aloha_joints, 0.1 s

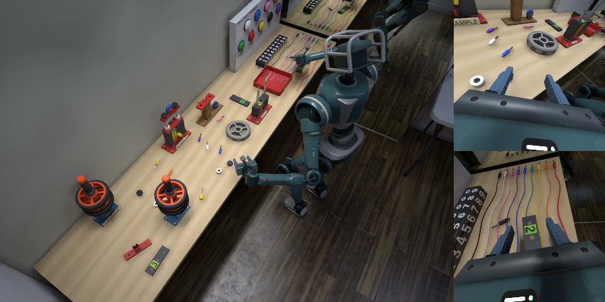R joints 70 49 -92 91 -157 96 115, 547 -419 80, 36 -75 -55, -90 -43 -1, 66. L joints -43 27 68 98 111 -84 103, 218 533 99, 78 -44 -45, -49 -87 0, 66. Torso joints 370. Base. Camera -448 1243 1521, 43 -39 -81, -68 -73 -1
[-0.746, 0.470, 1.183, 1.712, 1.943, -1.464, 1.794, 0.60, 1.216, 0.849, -1.613, 1.584, -2.734, 1.669, 2.016, 0.60, 0.370, 0.000, 0.000, 0.000]

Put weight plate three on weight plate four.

[-0.746, 0.470, 1.184, 1.713, 1.943, -1.464, 1.796, 0.60, 1.238, 0.807, -1.720, 1.533, -2.708, 1.631, 2.089, 0.60, 0.369, 0.000, 0.000, 0.000]
